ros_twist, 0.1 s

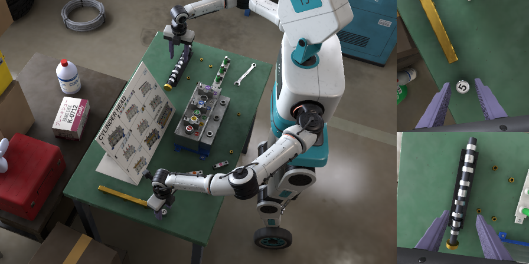R 550 -311 923, 0 0 -100, -98 22 0, 56. L 531 419 829, 0 0 -100, -51 -86 0, 50. Base. Camera 401 1168 2517, 1 -56 -83, -100 -8 4

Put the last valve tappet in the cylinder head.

right_twist: {linear: {x: 0.000, y: 0.000, z: 0.000}, angular: {x: 0.00, y: 0.00, z: 0.00}}
right_gripper: {position: 0.056}
left_twist: {linear: {x: 0.001, y: -0.001, z: -0.004}, angular: {x: 0.00, y: 0.00, z: 0.00}}
left_gripper: {position: 0.010}
cmd_vel: {linear: {x: 0.000, y: 0.000}, angular: {z: 0.00}}
